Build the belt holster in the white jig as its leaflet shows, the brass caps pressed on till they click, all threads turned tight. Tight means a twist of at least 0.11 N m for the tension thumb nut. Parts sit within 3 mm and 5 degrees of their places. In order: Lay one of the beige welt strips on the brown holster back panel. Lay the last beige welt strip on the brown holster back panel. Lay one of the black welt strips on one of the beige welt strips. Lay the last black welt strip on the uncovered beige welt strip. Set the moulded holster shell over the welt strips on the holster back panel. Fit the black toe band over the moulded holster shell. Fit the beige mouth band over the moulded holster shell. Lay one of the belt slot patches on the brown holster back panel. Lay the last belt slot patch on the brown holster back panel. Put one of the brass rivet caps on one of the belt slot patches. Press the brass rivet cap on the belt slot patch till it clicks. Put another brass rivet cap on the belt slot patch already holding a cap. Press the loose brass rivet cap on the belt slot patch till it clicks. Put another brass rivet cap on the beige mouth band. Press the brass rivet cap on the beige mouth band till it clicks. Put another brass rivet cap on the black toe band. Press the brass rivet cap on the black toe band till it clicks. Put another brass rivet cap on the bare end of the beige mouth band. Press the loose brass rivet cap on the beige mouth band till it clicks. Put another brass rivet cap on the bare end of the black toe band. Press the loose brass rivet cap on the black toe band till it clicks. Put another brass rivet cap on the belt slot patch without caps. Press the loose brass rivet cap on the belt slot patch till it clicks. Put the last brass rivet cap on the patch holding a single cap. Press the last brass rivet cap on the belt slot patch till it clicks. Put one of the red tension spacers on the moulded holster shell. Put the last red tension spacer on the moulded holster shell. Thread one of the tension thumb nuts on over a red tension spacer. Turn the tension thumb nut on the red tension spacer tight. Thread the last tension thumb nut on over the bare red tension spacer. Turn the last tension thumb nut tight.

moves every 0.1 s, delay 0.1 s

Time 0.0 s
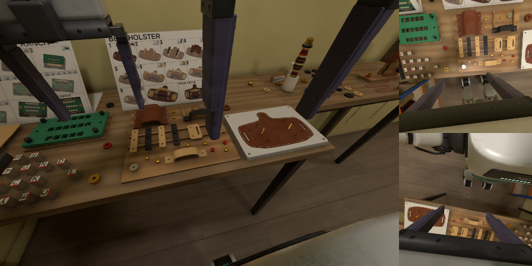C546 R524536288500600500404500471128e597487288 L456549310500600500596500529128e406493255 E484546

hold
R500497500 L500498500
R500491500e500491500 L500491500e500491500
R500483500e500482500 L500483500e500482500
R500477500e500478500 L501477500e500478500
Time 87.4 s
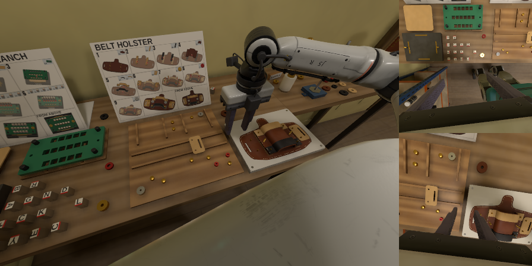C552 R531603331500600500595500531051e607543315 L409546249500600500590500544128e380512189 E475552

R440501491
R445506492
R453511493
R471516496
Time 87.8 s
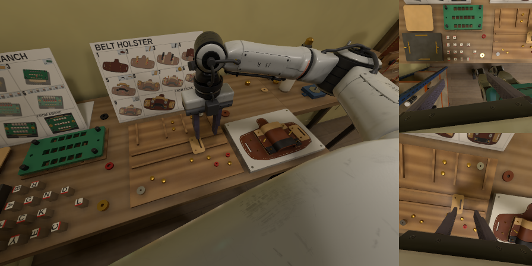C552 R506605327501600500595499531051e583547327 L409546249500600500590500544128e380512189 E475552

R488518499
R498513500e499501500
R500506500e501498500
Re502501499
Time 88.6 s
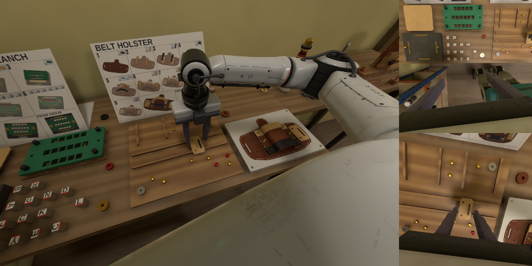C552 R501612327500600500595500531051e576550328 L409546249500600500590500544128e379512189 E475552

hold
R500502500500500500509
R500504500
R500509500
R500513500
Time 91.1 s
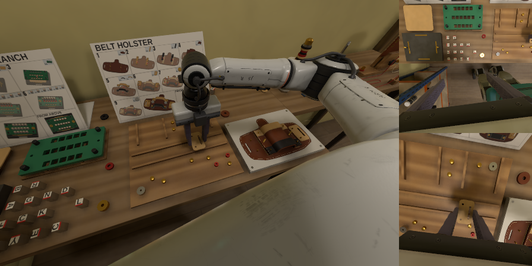C552 R501611327499600500594500534044e576551328 L409546249500600500590500544128e379512189 E475552

R516479499499463499500
R521488499499459499500
R523496499500459500500
R523499499500459500500
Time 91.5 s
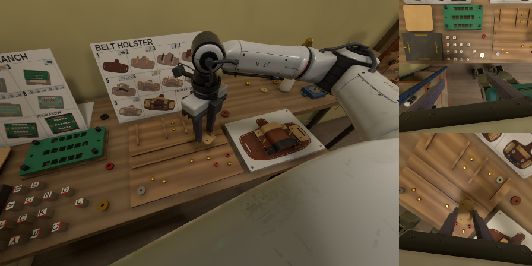C552 R507604327500600500568500573044e582546327 L409546249500600500590500544128e379512189 E475552

R522500498500458500500
R521500498500458500500
R520500499500459499500
R520500499499459499500
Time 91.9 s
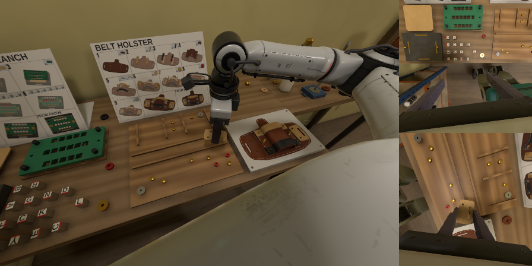C552 R518603326499600500504500600044e592545323 L409546249500600500590500544128e379512189 E475552

R520500499499459499500e519494491
R520500499500459500500
R520500499500459500500
R521500499500459500500
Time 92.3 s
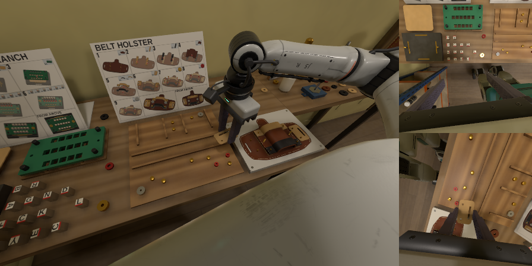C552 R527603326500600500445500583044e600544319 L409546249500600500590500544128e379512189 E475552

R521500499500458500500
R522500499500458499500
R523500499500459499500
R524500499500459500500
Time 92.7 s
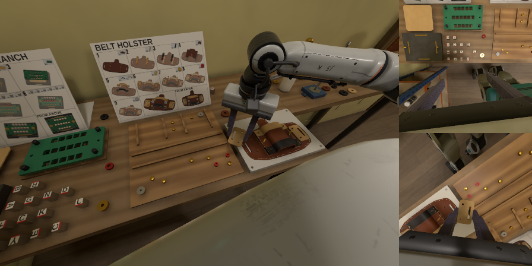C552 R536603325500600500406500535044e609543313 L409546249500600500590500544128e379512189 E475552

R526502499499459500500
R529506498500460499500
R524511499500469499500
R515515499500485500500
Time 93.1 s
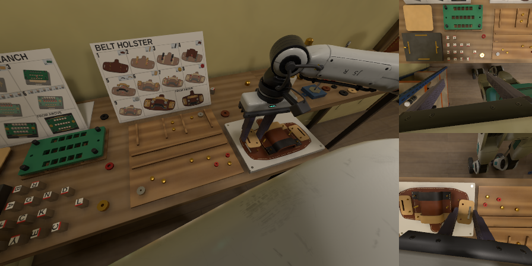C552 R548605325500600500403500476044e619541304 L409546249500600500590500544128e379512189 E475552

R506515500500496500500
R502509500
R500504500
hold
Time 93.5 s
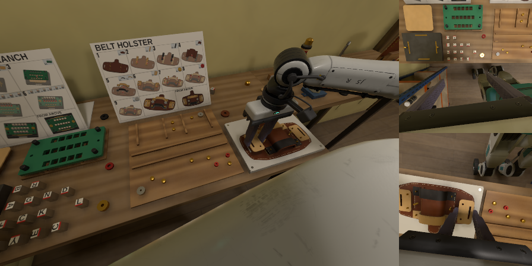C552 R551610325500600500405500469044e622541300 L409546249500600500590500544128e380512189 E475552

hold
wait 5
R500502500
R499504500
R499508501
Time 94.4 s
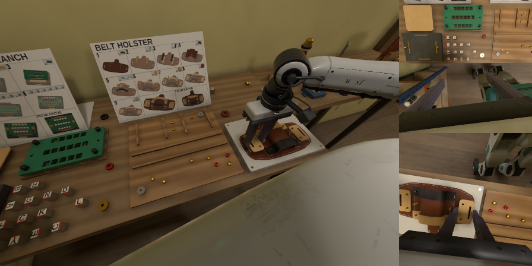C552 R551611325500600500405500469044e622541300 L409546249500600500590500544128e379512189 E475552

R500512500
R501514499
R500513500
R500508500
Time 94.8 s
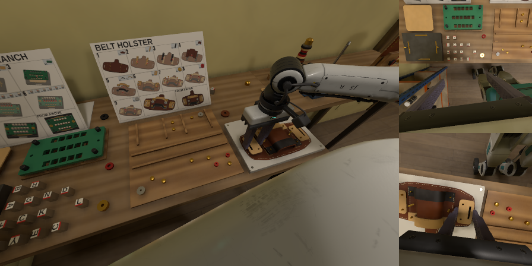C552 R550615325500600500405500469044e621542301 L409546249500600500590500544128e379512189 E475552

R500504500
hold
hold
hold
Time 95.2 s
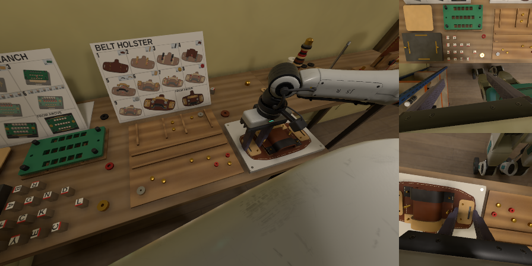C552 R550618325500600500405500469044e621543301 L409546249500600500590500544128e379512189 E475552

R500500500500500500510
R500500500500500500507
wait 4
R500498500
R500494500
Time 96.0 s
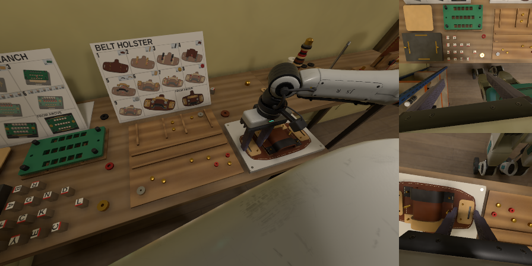C552 R550618325500600500405500469051e621543301 L409546249500600500590500544128e379512189 E475552

R500486500
R500477500500501500500
R494472495500509500500
R483473488500523500500
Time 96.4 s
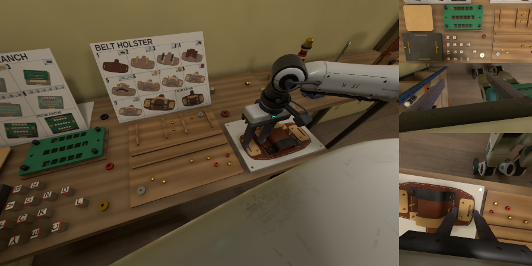C552 R550612325500600500405500469051e622542300 L409546249500600500590500544128e379512189 E475552

R473481481500534500500e483498521
R467491476499538500500
R465502474499537500500
R466513475500532500500
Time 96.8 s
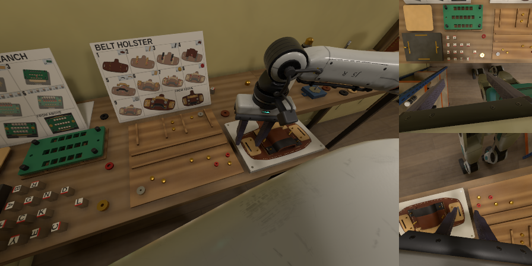C552 R540603317500600500401500514051e614541309 L409546249500600500590500544128e380512189 E475552

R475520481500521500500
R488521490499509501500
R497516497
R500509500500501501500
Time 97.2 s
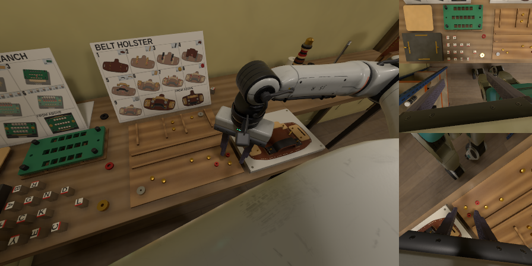C552 R530610309501600500410501545051e604546317 L409546249500600500590500544128e380512189 E475552

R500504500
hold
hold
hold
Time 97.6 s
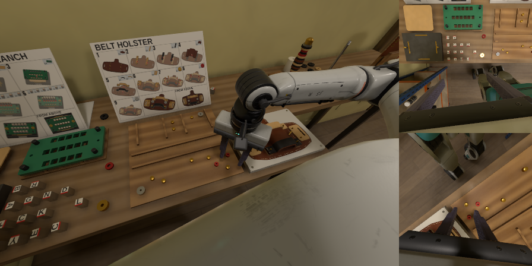C552 R529613309500600500411500545051e604547316 L409546249500600500590500544128e380512189 E475552

hold
hold
R498500497
R495500492
R493500487
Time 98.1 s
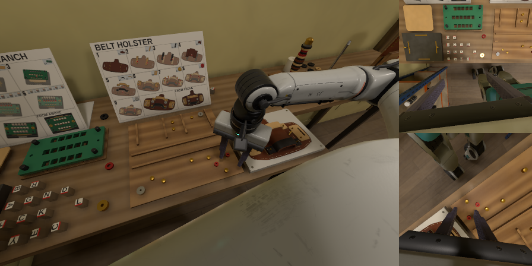C552 R529613308500600500411500545051e604547316 L409546249500600500590500544128e379512189 E475552

R492500485
R494500488
R497500494
hold
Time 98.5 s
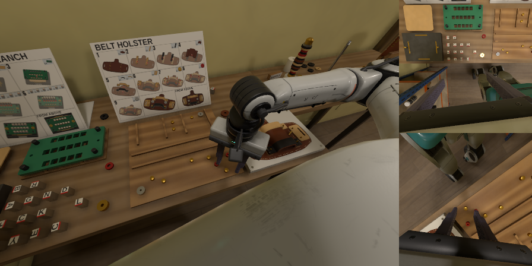C552 R526613303500600500411500545051e600548319 L409546249500600500590500544128e380512189 E475552

hold
R499500500
hold
R500500500
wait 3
